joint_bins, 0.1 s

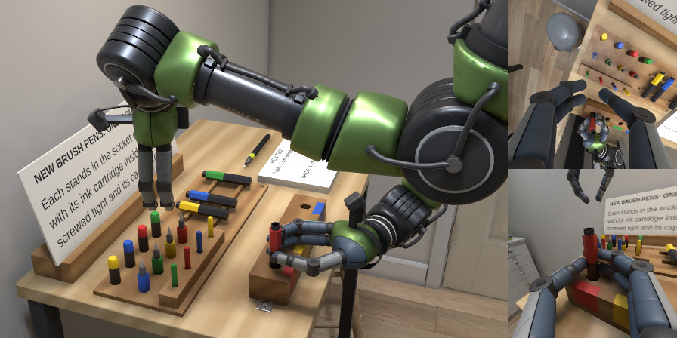R joints -42 -8 53 145 -51 -66, 392 86 62, 87 49 0, 49 -87 0, 14, tips 0 -16 145, 12 15 146, -12 15 146. L joints 1 9 96 37 -90 114, 542 159 171, 0 0 -100, 34 -94 0, 18, tips 0 18 146, 12 -17 147, -12 -17 147. Torso joints 822. Base. Camera 194 777 585, 29 -83 -47, -94 -33 1

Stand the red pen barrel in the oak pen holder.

128 128 128 128 128 128 0 128 128 128 128 128 128 128 128 128 128 128 128 128 128 128 37 128 128 128 128 128 128 128 128 128 128 128 128 128
